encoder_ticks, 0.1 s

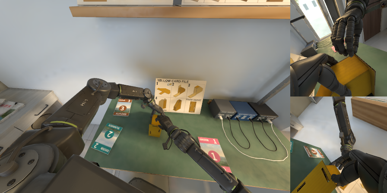R joints 27 27 -63 111 6 -33 33, 453 70 188, 35 40 -85, 56 64 53, 22, tips 13 23 105, 18 58 105, 3 58 105, -10 58 102, -23 59 92. L joints 79 30 -115 68 -36 48 113, 509 92 143, -29 -9 -95, -18 98 -4, 62, tips 12 3 105, 17 -71 105, 4 -72 105, -11 -71 102, -23 -71 92. Torso joints 841. Base. Head 22 44. Camera 128 30 735, 66 27 -70, 37 -93 0
2354,2359,1328,3309,2117,1669,2419,22,13,23,105,18,58,105,3,58,105,-10,58,102,-23,59,92,2946,2388,744,2818,1644,2599,3333,62,12,3,105,17,-71,105,4,-72,105,-11,-71,102,-23,-71,92,841,0,0,2048,2297,2553

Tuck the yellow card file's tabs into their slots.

2357,2354,1326,3292,2118,1678,2417,35,11,10,105,18,57,106,3,58,105,-10,58,102,-23,60,92,2943,2384,743,2810,1644,2607,3331,48,9,-13,107,18,-58,104,4,-68,105,-10,-66,102,-23,-69,92,840,0,0,2048,2297,2553
